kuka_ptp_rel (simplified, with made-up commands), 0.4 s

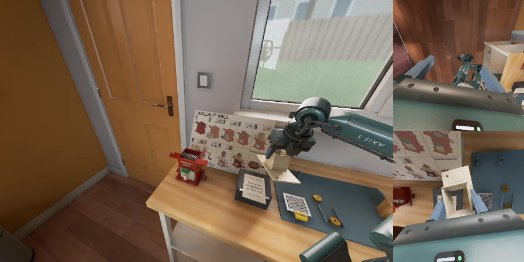R joints 102 97 -88 124 -98 90 55, 363 -449 184, 30 -14 -94, -49 -87 -3, 51. L joints 22 131 0 92 132 -111 31, 268 469 427, 0 0 -100, 50 -87 0, 110. Torso joints 344. Base. Head -21 29. Camera 114 -33 499, 82 -32 -48, -36 -93 0

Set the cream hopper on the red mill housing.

R: PTP_REL {A1 -1.53, A2 -14.85, A3 2.89, A4 -2.54, A5 4.88, A6 -6.28, A7 -16.97}
R: GRIP(45.7)
L: PTP_REL {A1 0.06, A2 0.01, A3 -0.01, A4 0.04, A5 0.01, A6 -0.01, A7 0.02}
